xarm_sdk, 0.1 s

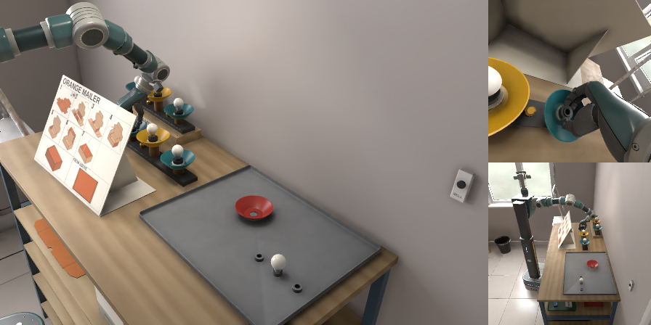R 182 -625 73, 0 1 -100, 7 100 1, 22, tips 15 27 124, 24 65 125, 6 64 124, -10 41 57, -22 41 51. Base. Camera -1243 -321 787, 76 -40 -52, -45 -89 3
arm.set_servo_cartesian([181.5, -624.8, 72.7, 179.5, -0.2, 176.0])
arm.set_gripper_position(199)
arm.move_thumb(14.7, 27.5, 124.0)
arm.move_index(24.2, 65.4, 124.6)
arm.move_middle(6.4, 64.4, 123.6)
arm.move_ring(-10.2, 41.2, 56.7)
arm.move_little(-21.7, 41.4, 51.2)
base.move(0.0, 0.0, 0.0)

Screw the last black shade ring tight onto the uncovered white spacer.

arm.set_servo_cartesian([182.4, -624.1, 74.0, 179.5, -0.2, 147.4])
arm.set_gripper_position(66)
arm.move_thumb(19.0, 49.5, 116.9)
arm.move_index(22.6, 55.7, 121.7)
arm.move_middle(6.1, 56.9, 120.7)
arm.move_ring(-10.2, 43.2, 55.7)
arm.move_little(-21.4, 41.6, 50.5)
base.move(0.1, 0.1, 0.0)
